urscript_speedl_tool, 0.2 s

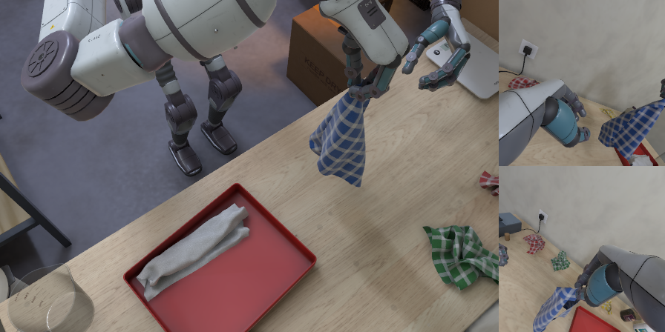R 183 547 473, 0 100 0, 71 0 -70, 0, tips 21 47 153, 31 63 155, 6 58 153. L 369 718 649, -70 41 -58, -64 0 77, 24, tips 22 -36 153, 30 -80 154, 6 -80 154. Base. Camera 1790, 0 87 50, 100 0 0

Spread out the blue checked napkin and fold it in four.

speedl(in_tool([0.000, 0.000, 0.000, 0.00, 0.00, 0.00]), a=5) # right
rq_move(255) # right
set_thumb([0.000, 0.000, 0.000]) # right
set_index([0.000, 0.000, 0.000]) # right
set_middle([0.000, 0.000, 0.000]) # right
speedl(in_tool([0.000, 0.000, 0.000, 0.00, 0.00, 0.00]), a=5) # left
rq_move(203) # left
set_thumb([0.000, 0.000, 0.000]) # left
set_index([0.000, 0.000, 0.000]) # left
set_middle([0.000, 0.000, 0.000]) # left
set_base([0.000, 0.000, 0.00])
